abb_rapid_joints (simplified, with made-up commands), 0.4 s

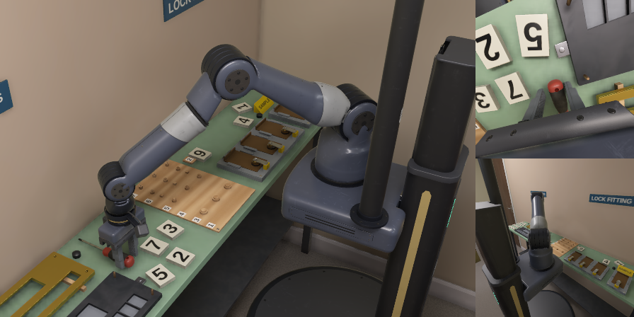R joints -51 68 57 1 56 -126, 427 455 16, -1 -1 -100, 6 100 -1, 40. Torso joints 473. Base. Camera -260 1253 1008, 37 -74 -57, -89 -46 2
MoveAbsJ [-50.9,67.7,56.6,0.5,56.3,-126.1], v10, fine, tool0;
g_MoveTo 39.8;
Set_torso [473.0];
Set_base [0.0,0.0,0.0];

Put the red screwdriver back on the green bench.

MoveAbsJ [-50.8,61.6,57.1,0.5,62.0,-126.1], v200, fine, tool0;
